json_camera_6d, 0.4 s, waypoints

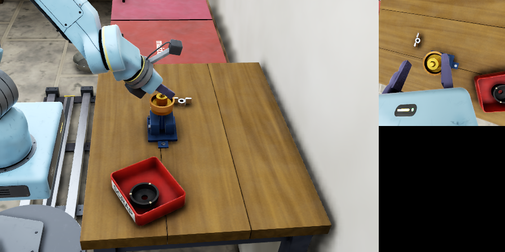R -48 -75 929, 57 36 74, 48 58 -65, 66. Camera 666, 4 -77 -64
{"arm": {"position": [-0.048, -0.075, 0.929], "rotation": [0.663, -0.731, -0.161, 0.482, 0.582, -0.655], "gripper": 0.066}}

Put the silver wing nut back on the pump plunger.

{"arm": {"position": [-0.028, -0.091, 0.977], "rotation": [0.592, -0.779, 0.207, 0.756, 0.447, -0.477], "gripper": 0.064}}
